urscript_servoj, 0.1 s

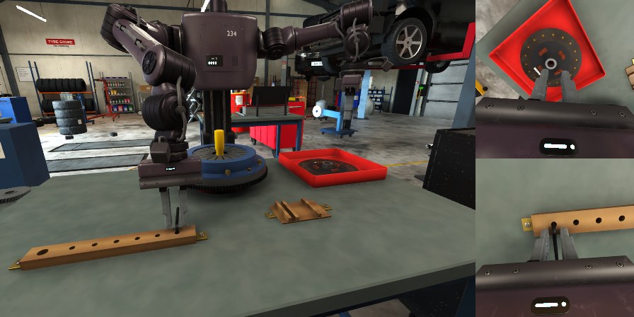R joints 87 16 -120 49 -57 12 -51, 655 -188 888, 14 0 -99, 0 -100 0, 17. L joints 122 70 -124 112 -83 8 0, 423 350 1046, 0 0 -100, 77 -63 0, 20. Torso joints 807. Base. Camera 1068 -154 1135, -93 21 -29, 22 98 -1
servoj([1.5152, 0.2774, -2.0858, 0.8530, -1.0011, 0.2033, -0.8872]) # right
rq_move(215) # right
servoj([2.1334, 1.2226, -2.1577, 1.9568, -1.4489, 0.1470, 0.0026]) # left
rq_move(209) # left
set_torso([0.807])
set_base([0.000, 0.000, 0.0000])

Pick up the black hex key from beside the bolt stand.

rq_move(255) # right
set_base([0.000, 0.000, 0.0001])
